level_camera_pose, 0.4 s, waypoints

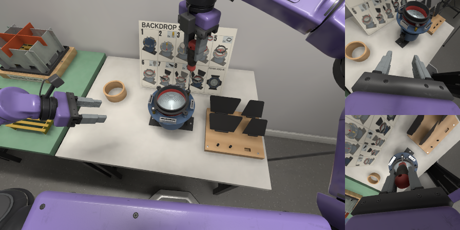R 62 311 402, 0 100 0, 63 0 -77, 32. L -242 452 287, 69 64 34, 45 0 -90, 56. Base. Head 4 59. Camera 1416, 0 86 52, 100 0 0
R516578350500600500563500423032 L439613322569564534545500410056 B500500500 E500500

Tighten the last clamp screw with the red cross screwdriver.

R515578350500600500599500510022 L440613322
